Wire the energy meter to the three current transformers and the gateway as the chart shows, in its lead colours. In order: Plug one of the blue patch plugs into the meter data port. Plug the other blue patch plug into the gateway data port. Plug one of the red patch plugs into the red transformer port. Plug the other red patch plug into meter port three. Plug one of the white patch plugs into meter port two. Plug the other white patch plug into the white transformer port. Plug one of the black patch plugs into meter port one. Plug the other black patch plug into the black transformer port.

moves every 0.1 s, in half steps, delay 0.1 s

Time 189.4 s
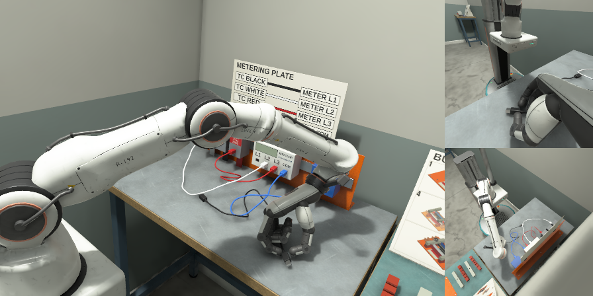C525 R554649408504588452401510510004t524548655i525585657m509561605r486557594l470555585e497557399

R504500501501498498500i499500500
Rt500503500i500501500
R498498499t500499499i500498499r500500499
Rt500499499m500500497r500500496l500501497
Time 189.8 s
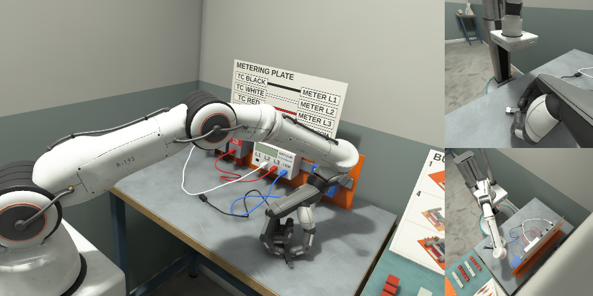C525 R555649408505588452401511509001t524551655i525584657m509561605r486557594l470555585e497558400

Rt500500499i500496499m500500496l501500496
Rm500500495r500500496l501501496
Rm500500496r500501496l501501497
Rm500501496
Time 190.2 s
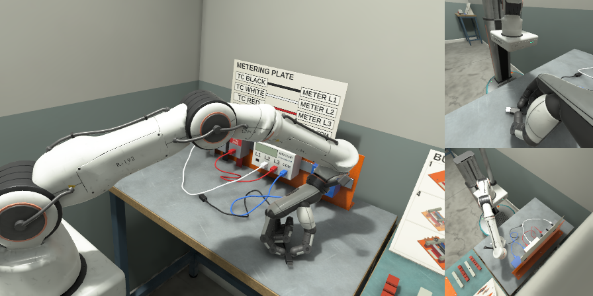C525 R555649408505588452401511509001t524549654i526581656m509561600r486557589l470556581e497557400

Rr499501497l500501498
R498500499499502502500t500502499
R497504498496504502500
R498506499497506505500
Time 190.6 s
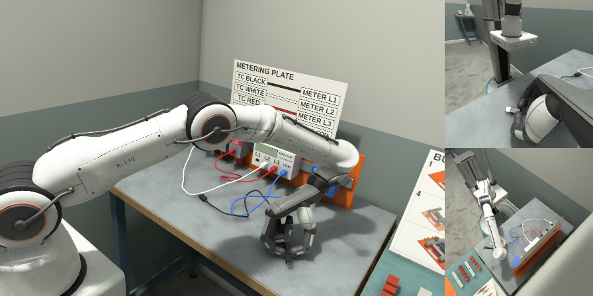C525 R555650408504587452401510510001t524549654i526581656m509562597r486558586l470557578e497558400

R498506499499506509500
R501506496500506512500
R499508497498508513500
R499510497498508511500
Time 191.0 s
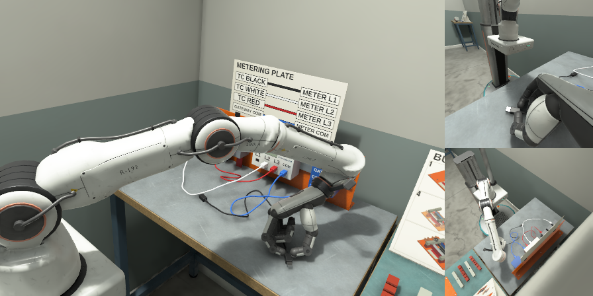C525 R555650408496587451401504514001t524550653i526582656m509563597r486558586l470557578e500565399

R497510498499506509500
R497508498499504504500
hold
hold
